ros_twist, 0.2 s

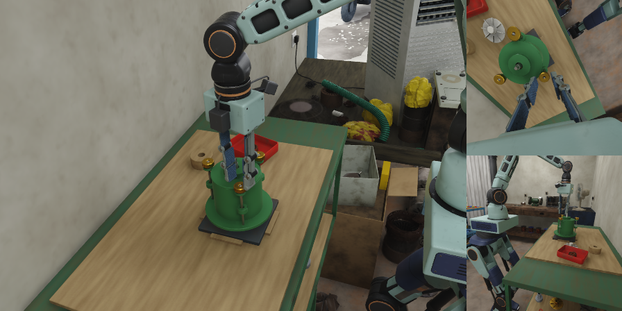R 464 150 190, 0 0 -100, -95 31 0, 35. Base. Camera 203 735 683, 35 -75 -57, -92 -37 -7

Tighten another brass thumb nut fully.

twist: {linear: {x: 0.011, y: -0.005, z: 0.068}, angular: {x: 0.00, y: 0.00, z: 2.07}}
gripper: {position: 0.035}
cmd_vel: {linear: {x: 0.000, y: 0.000}, angular: {z: 0.00}}
